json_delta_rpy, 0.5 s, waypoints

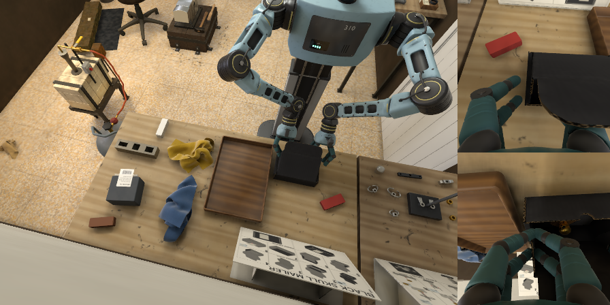R 433 -81 85, 65 1 -76, 2 100 3, 0, tips 18 -3 130, 19 6 131, -19 5 130, -19 -7 131. L 431 80 84, 64 1 -77, 4 -100 2, 38, tips 18 27 131, 19 -28 131, -19 -27 131, -19 27 131. Base. Camera 969 -183 1054, -44 -12 -89, -24 97 -1

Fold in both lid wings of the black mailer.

{"right": {"position": {"x": -0.3, "y": -0.2, "z": -1.6}, "rotation": {"roll": -0.2, "pitch": 0.4, "yaw": 0.2}, "thumb": {"thumb_x": 0.0, "thumb_y": 27.4, "thumb_z": -19.7}, "index": {"index_x": 0.0, "index_y": -38.7, "index_z": -34.5}, "middle": {"middle_x": 0.0, "middle_y": -38.1, "middle_z": -33.5}, "ring": {"ring_x": 0.0, "ring_y": 41.3, "ring_z": -35.7}}, "left": {"position": {"x": -8.4, "y": 1.0, "z": 5.4}, "rotation": {"roll": 0.7, "pitch": 0.1, "yaw": 0.0}, "thumb": {"thumb_x": 0.0, "thumb_y": 0.5, "thumb_z": 0.0}, "index": {"index_x": 0.0, "index_y": -0.5, "index_z": -0.1}, "middle": {"middle_x": 0.0, "middle_y": 0.2, "middle_z": -0.1}, "ring": {"ring_x": 0.0, "ring_y": -0.5, "ring_z": 0.0}}, "base": {"forward": 0.0, "left": -0.1, "turn_left": 0.0}}
